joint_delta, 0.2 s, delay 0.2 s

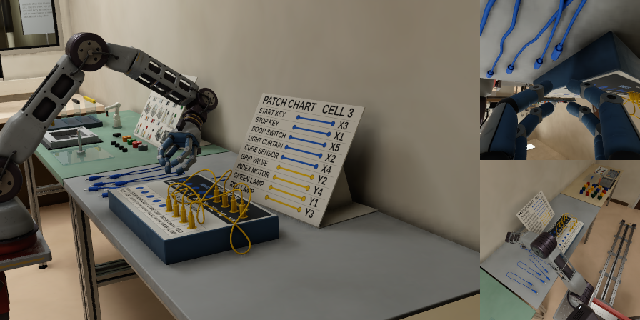R joints 2 36 89 -33 99 58, 775 -152 83, -63 -51 -59, 62 -79 2, 18, tips 18 -17 147, 18 17 146, -18 17 146, -18 -17 146. Torso joints 195. Base. Camera 219 -1824 510, 41 88 -23, 90 -43 -6

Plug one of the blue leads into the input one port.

R495517494490515498499t500500500i500500500m500500500r500500500
